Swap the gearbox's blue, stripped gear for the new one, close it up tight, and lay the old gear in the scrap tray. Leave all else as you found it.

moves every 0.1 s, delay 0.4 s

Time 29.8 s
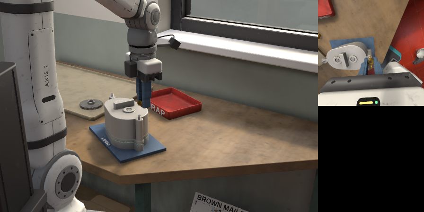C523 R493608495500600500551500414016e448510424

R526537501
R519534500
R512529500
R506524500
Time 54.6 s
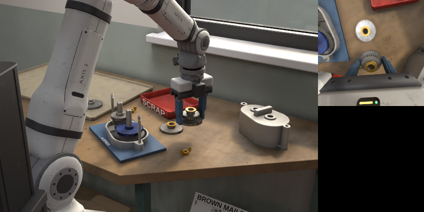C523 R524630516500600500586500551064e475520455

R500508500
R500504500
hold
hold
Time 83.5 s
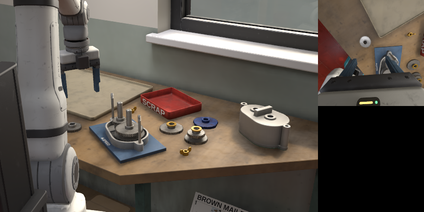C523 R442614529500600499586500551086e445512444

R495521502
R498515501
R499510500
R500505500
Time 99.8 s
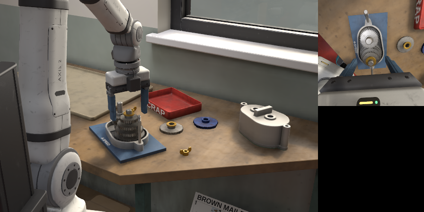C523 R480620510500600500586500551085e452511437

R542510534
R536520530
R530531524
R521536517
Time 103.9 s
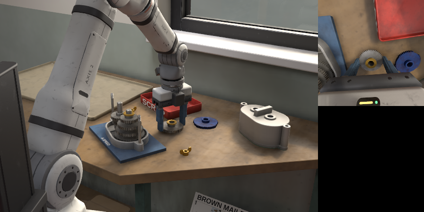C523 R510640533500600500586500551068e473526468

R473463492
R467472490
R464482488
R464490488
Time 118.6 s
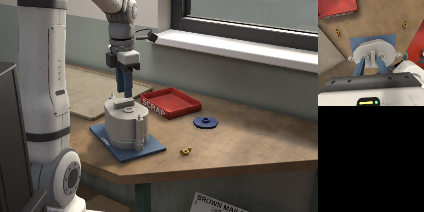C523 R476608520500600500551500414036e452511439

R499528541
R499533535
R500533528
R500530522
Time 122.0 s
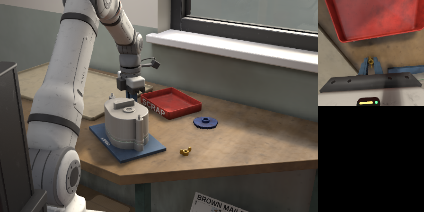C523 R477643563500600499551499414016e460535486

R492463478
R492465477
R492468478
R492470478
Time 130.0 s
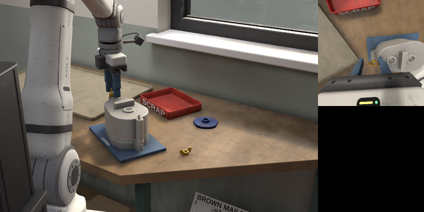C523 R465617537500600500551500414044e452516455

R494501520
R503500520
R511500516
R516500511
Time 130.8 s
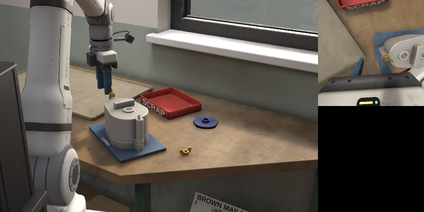C523 R459617544500600499550499414045e450518460

R502500480
R493499481
R486499484
R483500489
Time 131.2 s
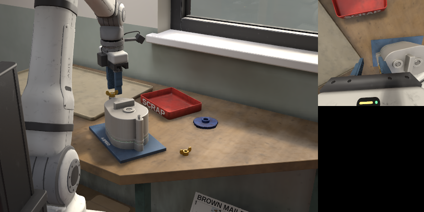C523 R467617543500600500550500414044e453518460

R481500496
R483500501
R490500502
R498500499
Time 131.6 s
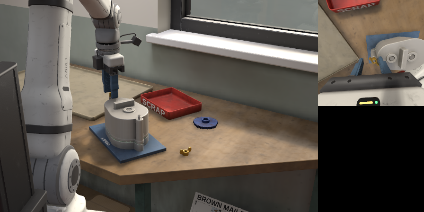C523 R463617536500600500551500414045e451515454

R505499496
R511499495
R519500498
R519500501
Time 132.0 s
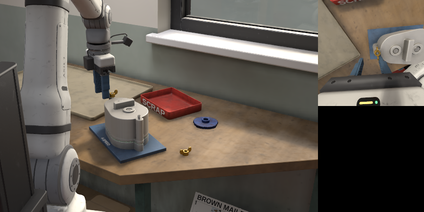C523 R458617535501600500551500414045e449515453

R511500502
R503500500
hold
hold
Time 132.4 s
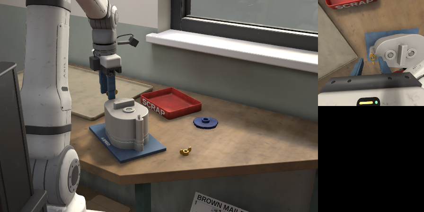C523 R463617534500600500551500414045e450515452

R500500500500500500460
R500500500500500500460
R500500500500500500460
hold
R500499500500500500465
hold
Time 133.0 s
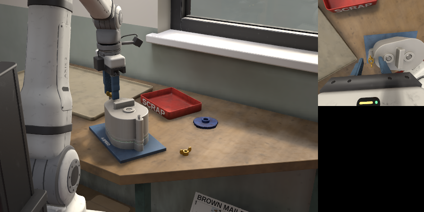C523 R465617534500600500551500414045e451515452

hold
hold
R500500501500505500500
R500500501500518500500
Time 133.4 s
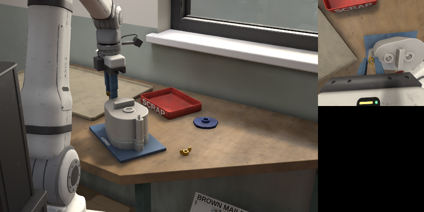C523 R465617534500600500551500414017e451515452

R500500501500529500500
R500500501500533500500
R500500501501534500500
R499500500501534500500
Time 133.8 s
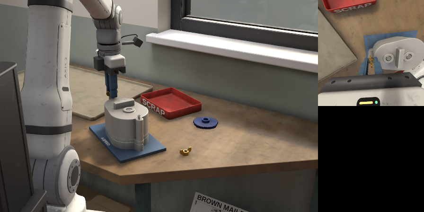C523 R465617534500600500548500412016e451515452

R499500500500534500500
R500500501500534501500
R500500500500531501500
R500500500501522500500
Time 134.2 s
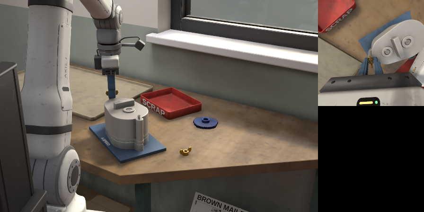C523 R465617534500600500505500400016e451515452

R500500500500515500500
R500500500500513500500
R500500500500513500500
R500500500500513500500
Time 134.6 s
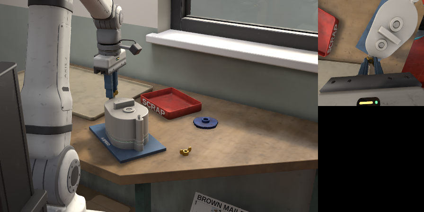C523 R465617534500600500458500409016e451515453

R500500500500513500500
R500500500500513500500
R500500500500498500500
hold
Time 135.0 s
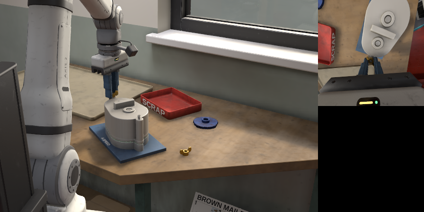C523 R465617534500600500442500418016e451515452

hold
hold
hold
R500499500500499500520
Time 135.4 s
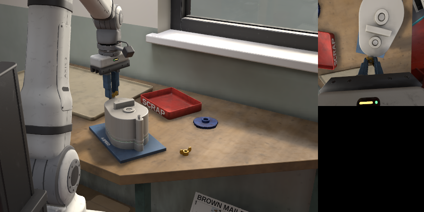C523 R465617534500600500435500424016e451515452

hold
R500498500
R500497500
R500496500
R500494499
R501486499
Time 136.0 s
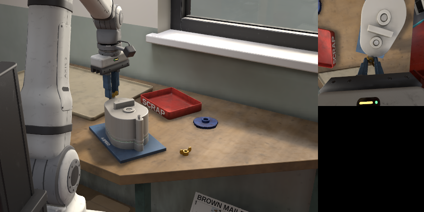C523 R465617534500600500437500423022e451515452

R504478497500499500500
R517479488500494500500
R530486480500488500500
R539493474500482500500
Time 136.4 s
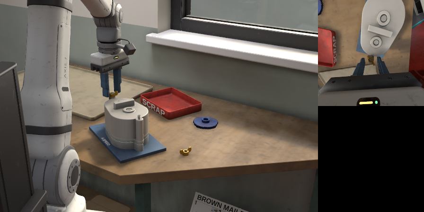C523 R465615534500600500437500422036e451515451

R542499472499478499500
R543502471499475499500
R543503471500473499500
R543504471500471499500
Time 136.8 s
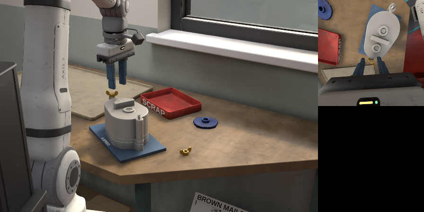C523 R472607529500600501445500417036e452513445

R542507472499470499500
R540516474499471500500
R537524476499472500500
R533529478499475499500
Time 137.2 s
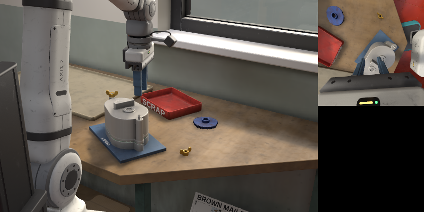C523 R490607516500600501478501402036e454511438

R528531482500479499500
R522531485500483499500
R518528488500487499500
R512524492500491499500
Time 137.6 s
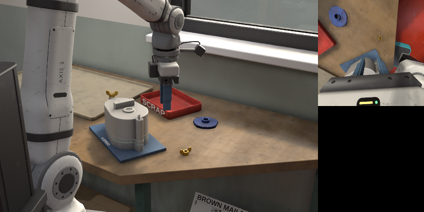C523 R506614504499600500522501402036e458512437

R508521495500494500500
R504516498
R501511500
R500505500
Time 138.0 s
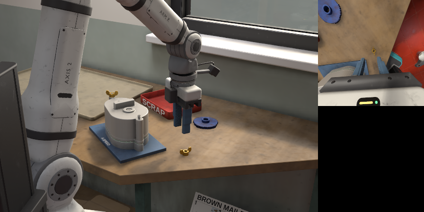C523 R516627496500600500547501412036e465513440

hold
R500500500
hold
R500501500500500500492
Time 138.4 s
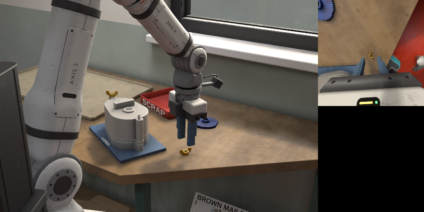C523 R518634495499600500552501414036e469515443

R500508500
R500515500
R500517500
R501515500
R501511500
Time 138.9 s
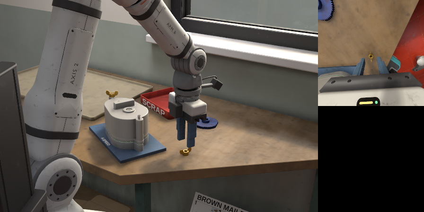C523 R518635495500600501552501414036e469515444

R500507500
R499504500
hold
hold
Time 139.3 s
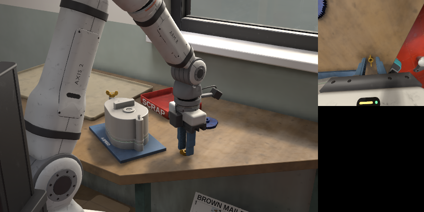C523 R519642495500600500552501414028e472517447

hold
R501500500500500500472
hold
R500499500
hold
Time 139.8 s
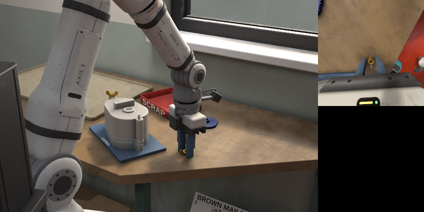C523 R519643495500600500551501414028e473517448

hold
hold
R500500500
hold
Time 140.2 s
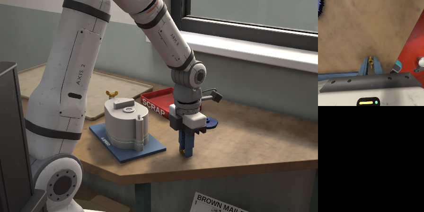C523 R519643495500600500551501414016e473518448

hold
R499487500
R496473500
R488464499
R480463499
R476464499
R475466499
R476468499
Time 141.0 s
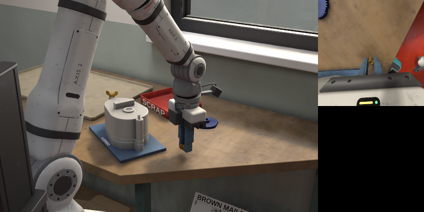C523 R518638495500600501551501414016e470516445

R477471499
R478473499
R479476499
R478483499
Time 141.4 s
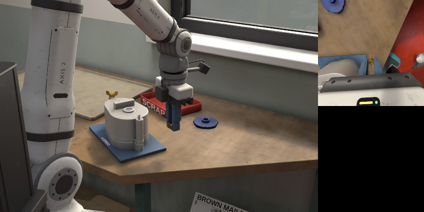C523 R508622495500600500552500414016e458511435

R477491499
R478498500
R481504500
R487510500500500500500
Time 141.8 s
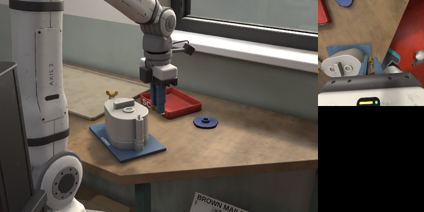C523 R499610495500600500551500414016e450510426

R493513500
R498513500
R500511500
R500509500
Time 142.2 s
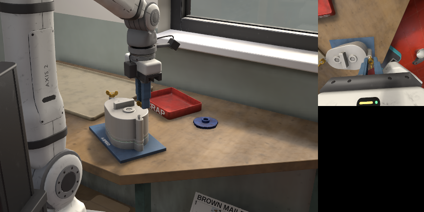C523 R489608495500600500552500414016e447510422

R500507500
hold
hold
hold
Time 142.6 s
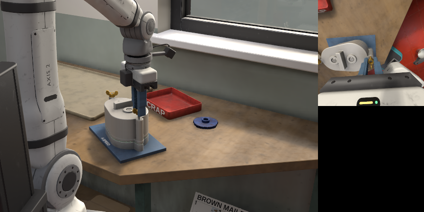C523 R487614496500600500552500414016e448510424

hold
R500500499500500500528
hold
hold
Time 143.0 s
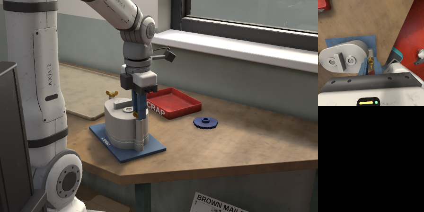C523 R488616496500600500552500414016e449510425

hold
hold
hold
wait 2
R501499500
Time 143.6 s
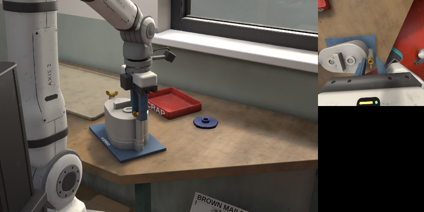C523 R488616495500600500552500414034e449510425

R509499501
R518500500
R521501495
R518500489
R510499483
